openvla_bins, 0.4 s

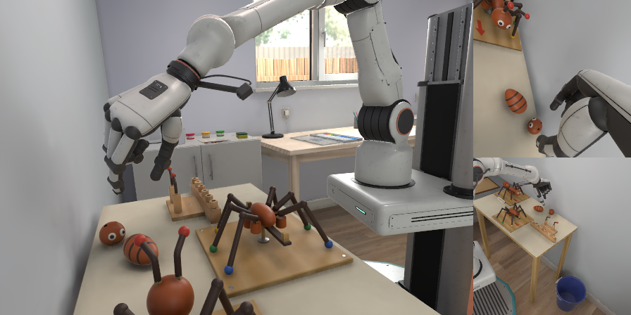R -182 38 536, -30 85 43, -56 21 -80, 38, tips 22 25 176, 22 108 178, 9 62 105, -14 57 93, -30 55 84. Base. Camera 992, -5 -98 -21

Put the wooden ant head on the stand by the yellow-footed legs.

95 167 137 142 131 147 71 128 128 128 128 128 128 128 128 128 128 128 128 128 128 128 128 128 128
